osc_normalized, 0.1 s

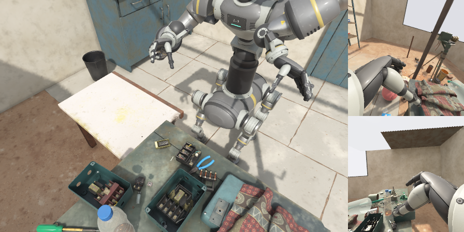R 668 -49 336, 62 65 -45, 76 -35 54, 47, tips 13 -2 105, 13 79 106, 5 37 62, -9 33 55, -18 33 49. L 545 337 327, 77 30 -56, 34 -94 -3, 81, tips 13 10 103, 18 -89 104, 3 -89 105, -11 -90 102, -24 -88 86. Camera 1103 382 739, -50 -45 -74, -64 76 -2

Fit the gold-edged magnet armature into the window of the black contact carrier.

[0.041, 0.027, -0.083, -0.141, -0.086, 0.119, -0.03, 0.000, 0.056, 0.010, 0.000, -0.057, 0.010, 0.006, 0.000, -0.009, 0.000, 0.001, -0.007, 0.000, 0.000, 0.000, 0.000, -0.001, 0.000, 0.000, 0.000, 0.000, -1.00, 0.000, 0.000, 0.000, 0.000, 0.000, 0.000, 0.000, 0.000, 0.000, 0.000, 0.000, 0.000, 0.000, 0.000, 0.000]
